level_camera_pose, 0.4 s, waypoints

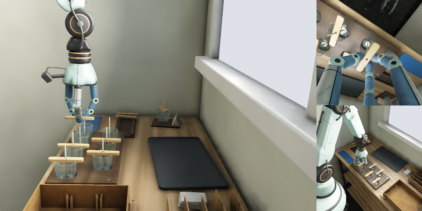R -208 277 892, -1 100 0, -6 0 100, 15, tips 0 -21 147, 10 8 148, -11 7 148. Base. Camera 390, 1 26 97, 100 -4 0
R448569473499600500494500600015t500500500i500500500m500500500 B500500500

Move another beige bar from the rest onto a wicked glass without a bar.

R448570473499600500494500600012t500502499i499499500m501498499
